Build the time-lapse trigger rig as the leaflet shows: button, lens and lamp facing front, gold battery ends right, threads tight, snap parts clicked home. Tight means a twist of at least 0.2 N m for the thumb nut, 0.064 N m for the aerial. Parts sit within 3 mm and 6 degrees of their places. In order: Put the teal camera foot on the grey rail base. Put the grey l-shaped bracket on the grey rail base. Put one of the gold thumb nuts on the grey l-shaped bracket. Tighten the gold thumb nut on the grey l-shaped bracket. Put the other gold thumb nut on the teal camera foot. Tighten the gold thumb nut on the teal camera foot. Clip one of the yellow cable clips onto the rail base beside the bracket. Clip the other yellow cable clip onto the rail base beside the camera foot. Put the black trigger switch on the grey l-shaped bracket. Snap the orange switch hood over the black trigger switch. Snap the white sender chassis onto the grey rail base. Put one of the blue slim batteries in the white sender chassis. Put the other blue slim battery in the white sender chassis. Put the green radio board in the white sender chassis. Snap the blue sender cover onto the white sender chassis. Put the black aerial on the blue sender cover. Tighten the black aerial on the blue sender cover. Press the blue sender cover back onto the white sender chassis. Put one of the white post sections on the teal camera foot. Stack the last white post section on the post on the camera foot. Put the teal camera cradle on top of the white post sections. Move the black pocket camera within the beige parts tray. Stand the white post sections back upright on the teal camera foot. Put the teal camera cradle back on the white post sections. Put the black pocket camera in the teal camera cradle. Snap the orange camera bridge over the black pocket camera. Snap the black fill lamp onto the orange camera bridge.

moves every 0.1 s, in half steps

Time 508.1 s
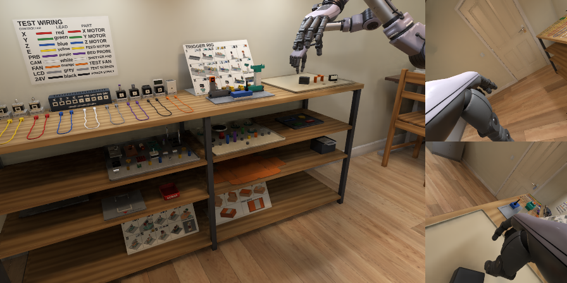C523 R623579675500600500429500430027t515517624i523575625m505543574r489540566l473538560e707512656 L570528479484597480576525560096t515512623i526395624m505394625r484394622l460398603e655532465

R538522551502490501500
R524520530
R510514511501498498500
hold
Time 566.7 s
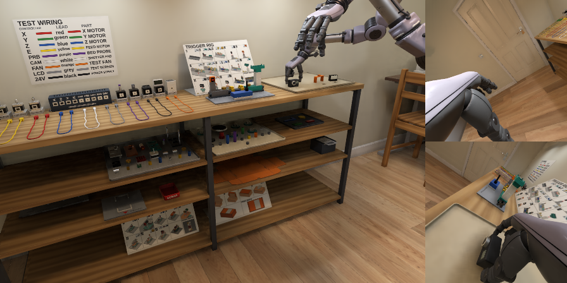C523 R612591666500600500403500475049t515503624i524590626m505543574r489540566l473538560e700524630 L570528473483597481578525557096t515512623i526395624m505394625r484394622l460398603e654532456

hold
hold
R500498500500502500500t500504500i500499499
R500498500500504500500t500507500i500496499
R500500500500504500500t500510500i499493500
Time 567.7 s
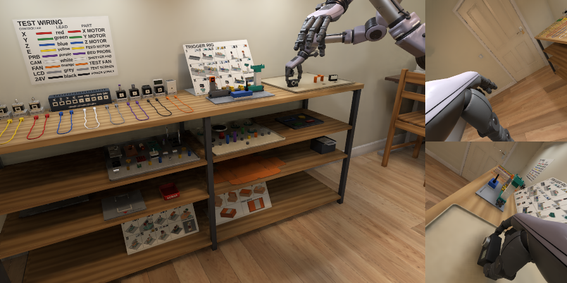C523 R612591666500600500403500478035t515513624i524581626m505543574r489540566l473538559e700524630 L570528473483597481578525557096t515512623i526395624m505394625r484394622l460398603e654532456

R498482499t502528495i498473494m500500497r500500497l500500497
R495462497i498473494m500500497r500500497
R481444492t504529494i497470493m500500497r500500497l500500498
R464432486m500500497r500500497l500500498
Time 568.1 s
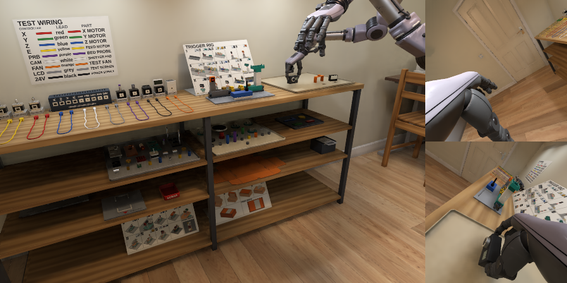C523 R610584665500600501403500478033t512514624i523580626m505544570r489540562l473538556e702523631 L570528473483597481578525557096t515512623i526395624m505394625r484394622l460398603e654532456

R450422482t506530494m500500497r500500497l500500498
R445416479
R441410476t506530493m500500497r500501497l500501498
R441412476
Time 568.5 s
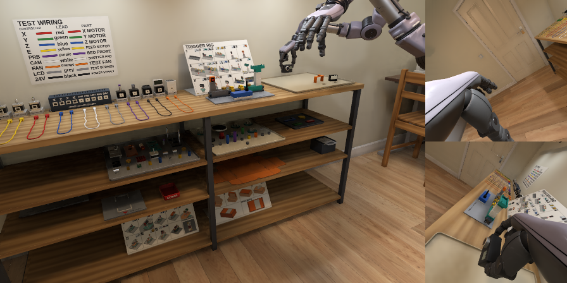C523 R599566660500600500403500478033t513514624i523580626m505544566r488541558l473538554e694522631 L570528473483597481578525557096t515512623i526395624m505394625r484394622l460398603e654532456

R441414476t506530493m500500497r500501498l500501498
R440414475
R432420473m500501498r500501499l500501498
R427434469
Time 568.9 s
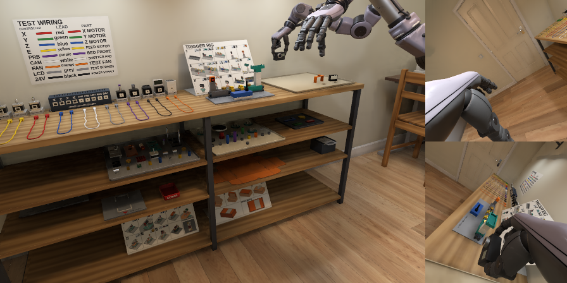C523 R586549655500600500402500478033t514514624i523580626m505544563r488542556l473539552e679520628 L570528473483597481578525557096t515512623i526395624m505394625r484394622l460398603e654532456

R414450463
R407470464
R404488461
R408502462
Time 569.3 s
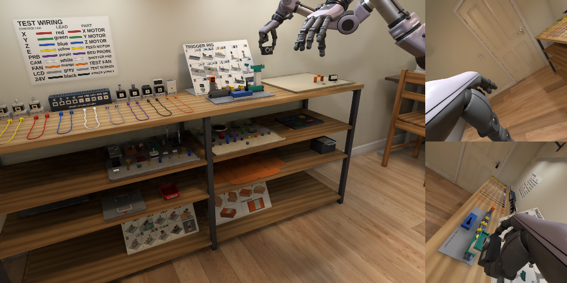C523 R567541647500600500403500478033t514514624i523580626m505545563r488542556l472540551e658513618 L570528473483597481578525557096t515512623i526395624m505394625r484394622l460398603e654532456

R430524469
R454542480
R478550493
R494544498
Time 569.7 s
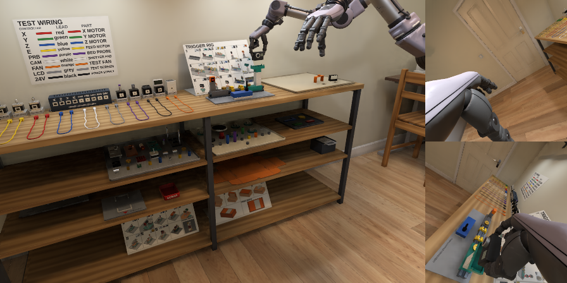C523 R556547642501600500403501477033t514514624i523580626m505545563r488542556l472540551e649508612 L570528473483597481578525557096t515512623i526395624m505394625r484394622l460398603e654532456

R501524503
R502510501
hold
hold
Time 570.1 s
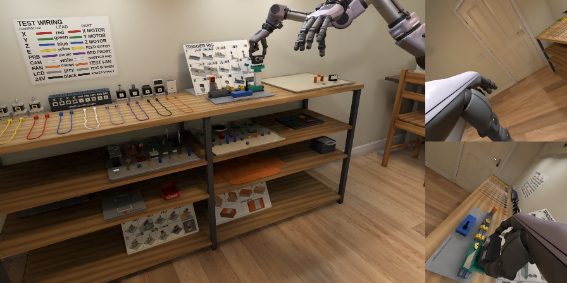C523 R556552643500600500403500478033t514514624i523580626m505545563r488542556l472540551e649508612 L570528473483597481578525557096t515512623i526395624m505394625r484394622l460398603e654532456

R502502501499502502500
R502506501497504501500
R502508501498504499500
R500508500
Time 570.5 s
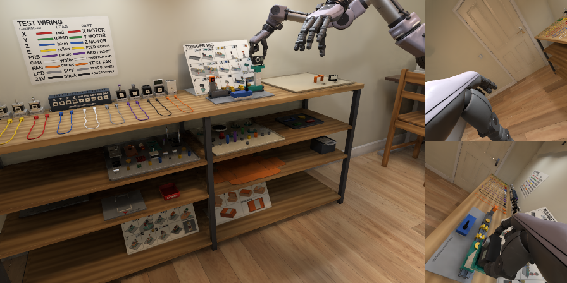C523 R556553643500600499402500480033t514514624i523580626m505545563r488542556l472540551e650509612 L570528473483597481578525557096t515512623i526395624m505394625r484394622l460398603e654532456

R500508500t506530493l500501500
R500510500
hold
R500500500
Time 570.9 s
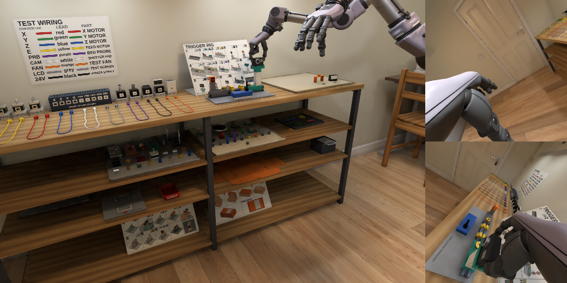C523 R556555643500600499402500480033t515514624i523580626m505545563r488542556l472540551e650509612 L570528473483597481578525557096t515512623i526395624m505394625r484394622l460398603e654532456

hold
hold
R500502500
R500504500500498500500
R500508500
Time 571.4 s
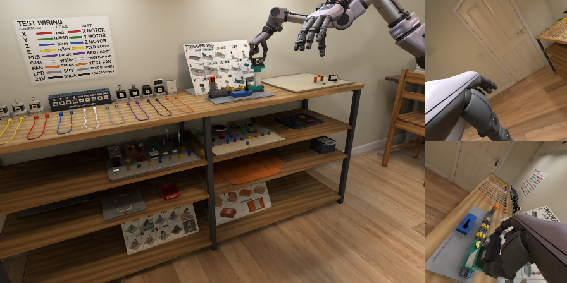C523 R556555643500600499402500479033t515514624i523580626m505545563r488542556l472540551e650509612 L570528473483597481578525557096t515512623i526395624m505394625r484394622l460398603e654532456

R500510500
R500510500
R500508500
R500504500
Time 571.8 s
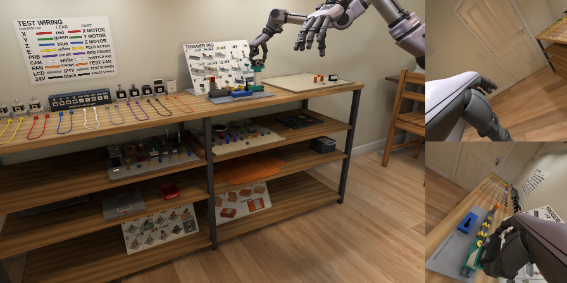C523 R556557643500600499402500479033t515514624i523580626m505545563r488542556l472540551e650509612 L570528473483597481578525557096t515512623i526395624m505394625r484394622l460398603e654532456

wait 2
Rt502515498i498485498
Rt500499500i500499500
R500500500i500501500
hold
Rt501500500i500501500
hold
Rt500495500i500504500m500500501
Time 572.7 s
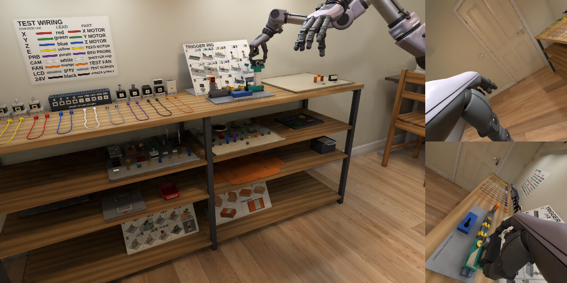C523 R556557643500600499402500479037t515512624i524583626m505545563r488542556l472540551e650509612 L570528473483597481578525557096t515512623i526395624m505394625r484394622l460398603e654532456

Rt500490500i501508500m500499505r500498505l500498504
Rt500489500i501511500m500500506r500497506l501497505
Rt500490500i501510500m500500506r500498506l501498506
Rm500500506r500500505l500499505
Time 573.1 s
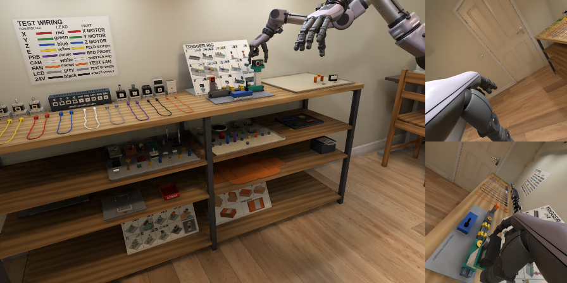C523 R556557643500600499402500479054t515500625i525594626m505544569r489540562l473538556e650509612 L570528473483597481578525557096t515512623i526395624m505394625r484394622l460398603e654532456

Ri500501500m500499505
Rr500500503
hold
hold
hold
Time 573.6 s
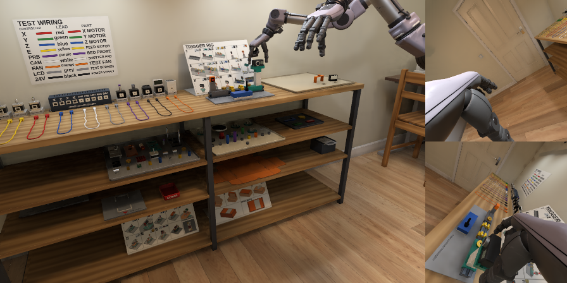C523 R556557643500600499402500479057t515497625i525595626m505543574r489540566l473537559e650509612 L570528473483597481578525557096t515512623i526395624m505394625r484394622l460398603e654532456

R500488500
R500470500
R505450503t500501500
R518436509500498500500
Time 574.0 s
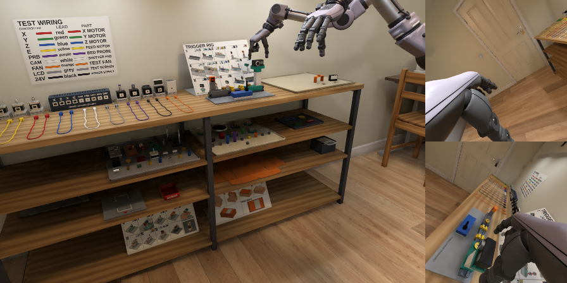C523 R556551643500600499402500479057t515497625i525595626m505543574r489540566l473537559e650509612 L570528473483597481578525557096t515512623i526395624m505394625r484394622l460398603e654532456

R542448520500496500500
R571472534500494500500
R593498541501494498500
R599510545501494498500
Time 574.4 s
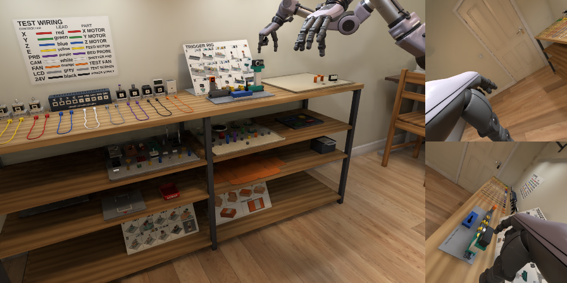C523 R572544650500600501403500475056t515498625i525595626m505543574r489540566l473537559e661515620 L570528473483597481578525557096t515512623i526395624m505394625r484394622l460398603e654532456

R598518544498494499500
R595526545498494499500
R592534543498492499500
R592540543498492499500
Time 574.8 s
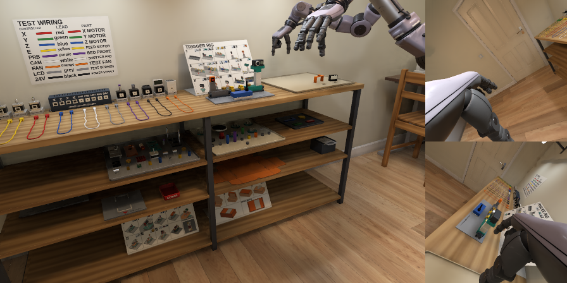C523 R592550659500600501404500470056t515498625i525595626m505543574r489540566l473537559e682518632 L570528473483597481578525557096t515512623i526395624m505394625r484394622l460398603e654532456

R592540543498494499500
R592540543500494500500
R592540543500494500500
R590542542500492500500
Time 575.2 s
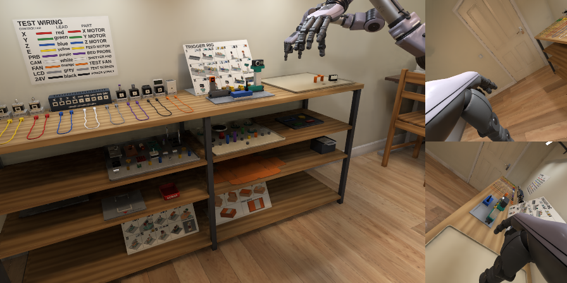C523 R611559668500600501406501466056t515498625i525595626m505543574r489540566l473537559e704514643 L570528473483597481578525557096t515512623i526395624m505394625r484394622l460398603e654532456

R590542542497492501500
R590540542497494501500
R589538543500494500500
R589540543500494500500
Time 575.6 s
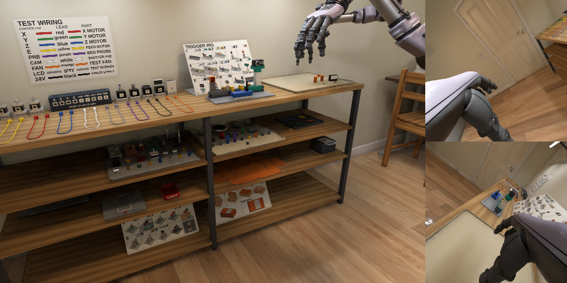C523 R631568677500600501408500461056t515498625i525595626m505543574r489540566l473537559e721502652 L570528473483597481578525557096t515512623i526395624m505394625r484394622l460398603e654532456

R590540542500494500500
R590540542500494500500
R587538539500494500500
R582538539500494500500
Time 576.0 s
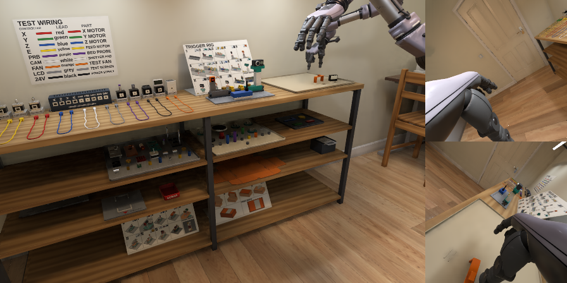C523 R649576686500600501410500457056t515498625i525595626m505543574r489540566l473537559e729492657 L570528473483597481578525557096t515512623i526395624m505394625r484394622l460398603e654532456

R564536530
R540536519499496497500
R517526506
R506514502
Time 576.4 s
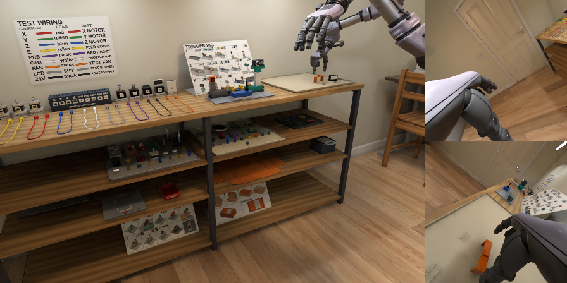C523 R657582689500600500411500455056t515498625i525595626m505543574r489540566l473537559e729494656 L570528473483597481578525557096t515512623i526395624m505394625r484394622l460398603e654532456

hold
R500500500
hold
R498506499500502500500
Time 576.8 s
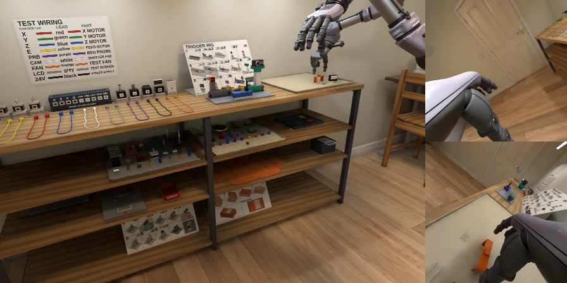C523 R657583689501600500411501455056t515498625i525595626m505543574r489540566l473537559e729494655 L570528473483597481578525557096t515512623i526395624m505394625r484394622l460398603e654532456

R498518499499504502500
R497530498499504502500
R498534499
R498532499
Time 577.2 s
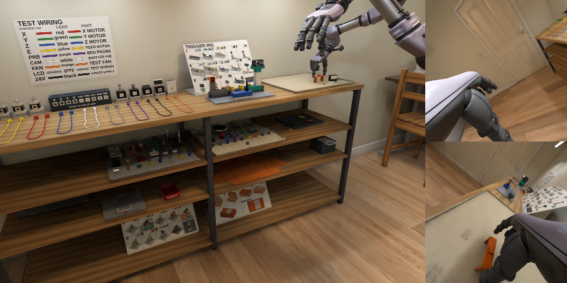C523 R657589689500600500410500457056t515498625i525595626m505543574r489540566l473537559e727499653 L570528473483597481578525557096t515512623i526395624m505394625r484394622l460398603e654532456

R500528500
R499518502
R500508500
hold
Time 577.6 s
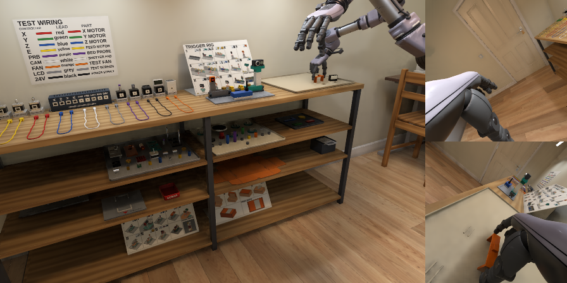C523 R657592689500600500410500457056t515498625i525595626m505543574r489540566l473537559e724503651 L570528473483597481578525557096t515512623i526395624m505394625r484394622l460398603e654532456

hold
hold
R500500500500498500500t500503500i500498500
R500500500500496500500t500506500i499494500
R500500500500496500500t500509500i499491500
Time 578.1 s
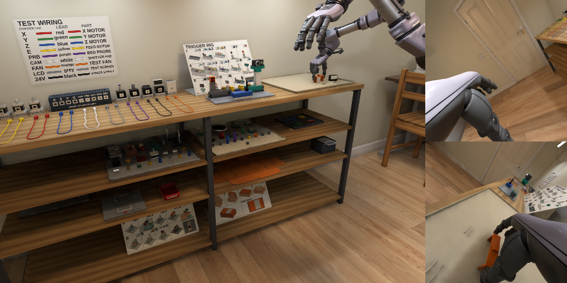C523 R657592689500600500411500455050t515503625i525591626m505543574r489540566l473537559e724503651 L570528473483597481578525557096t515512623i526395624m505394625r484394622l460398603e654532456

Rt500510500i499490500
Rt500510500i499490500
R500500500t500504500i500496500
Rt501515499i499485499m500500498r500500497l500500498
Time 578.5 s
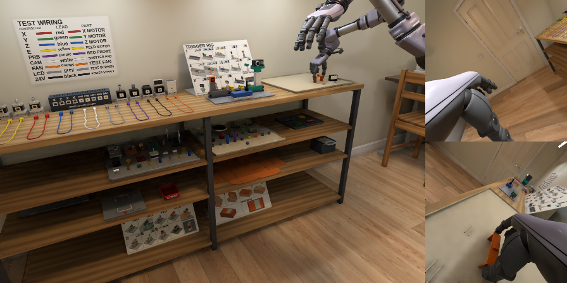C523 R657592689500600500411500455042t515508625i524586626m505543574r489540566l473537559e724503651 L570528473483597481578525557096t515512623i526395624m505394625r484394622l460398603e654532456

R500496500t502526497i498475496m500500497
R497480501t502528496i498473495m500500497r500500497l500500497
R491464496t504530495i498471494m500500497r500500497
R467452485500502500500m500500497r500500497l500500498
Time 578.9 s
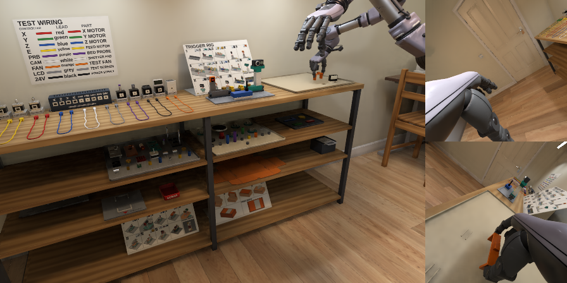C523 R655587688500600500411500455040t513509624i524584626m505543570r489540562l473537556e726500652 L570528473483597481578525557096t515512623i526395624m505394625r484394622l460398603e654532456

R444450473t505530495m500500497r500500497l500500498
R425448465500502500500m500500497r500501497l500500498
R418446461500504500500
R413442458t505530495m500500497r500501498l500501498
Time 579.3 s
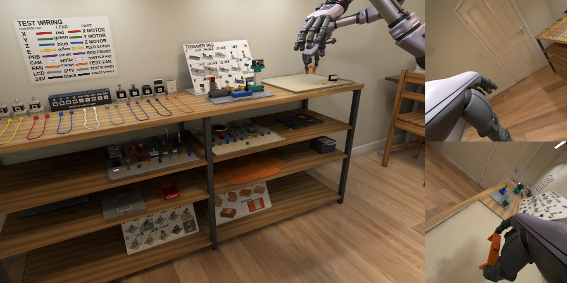C523 R639575681500600500410500457040t513509624i524584626m505543566r488541558l473537554e725499653 L570528473483597481578525557096t515512623i526395624m505394625r484394622l460398603e654532456

R412442460499504502500
R413444461499504502500m500501498r500501498l500501498
R412444460500504500500
R413444461500504500500
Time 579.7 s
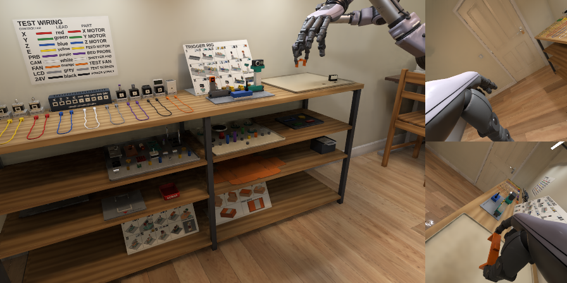C523 R620563672500600500408500460040t513509624i524584626m505544564r488542556l473539552e716506650 L570528473483597481578525557096t515512623i526395624m505394625r484394622l460398603e654532456

R412442460500504500500t506530495m500501499r500501499l500501499
R415444462502504501500
R415444459502504501500
R416446460500504500500
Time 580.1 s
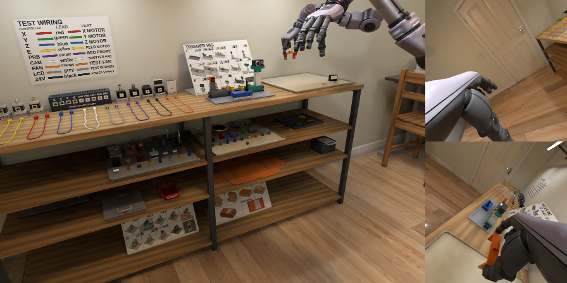C523 R602551664500600500407500463041t515509624i524584626m505545563r488543555l472540551e699514642 L570528473483597481578525557096t515512623i526395624m505394625r484394622l460398603e654532456

R413446461
R412448460500504500500
R410452458500506500500
R407464456500508500500
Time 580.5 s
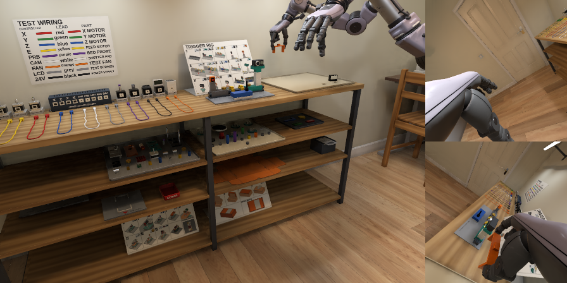C523 R583540655500600499406500466041t515509624i524584626m505545563r488543555l472540551e677516632 L570528473483597481578525557096t515512623i526395624m505394625r484394622l460398603e654532456

R402472453502508501500
R403486454502510501500
R405498455500512500500
R418514461500512500500
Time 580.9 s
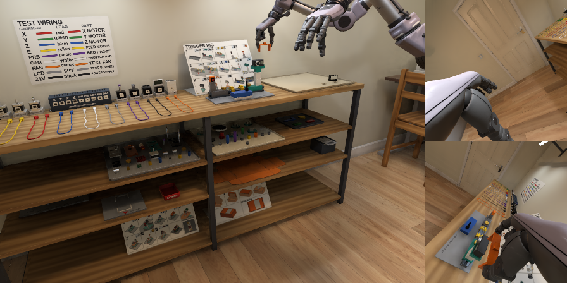C523 R563538645500600499404500474041t515509624i524584626m505545563r488543555l472540551e656511619 L570528473483597481578525557096t515512623i526395624m505394625r484394622l460398603e654532456

R437530471502508501500
R465542484
R484542495502502501500
R497528501
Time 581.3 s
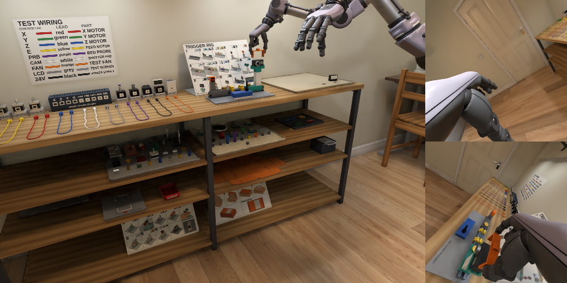C523 R556546642500600499403500476041t515509624i524584626m505545563r488543555l472540551e649507613 L570528473483597481578525557096t515512623i526395624m505394625r484394622l460398603e654532456

hold
hold
hold
hold
R505504503498502511500
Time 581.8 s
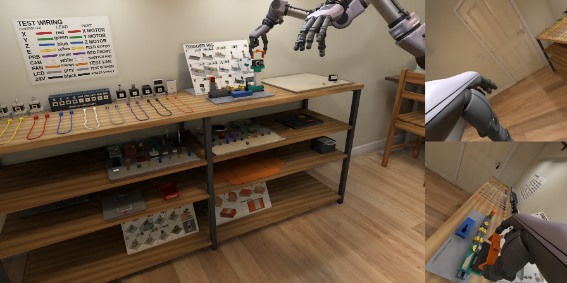C523 R556546642500600500403500477041t515509624i524584626m505545563r488543555l472540551e649508613 L570528473483597481578525557096t515512623i526395624m505394625r484394622l460398603e654532456

R509508504496504517500
R512512503497504512500
R504510500
R497504501499500502500
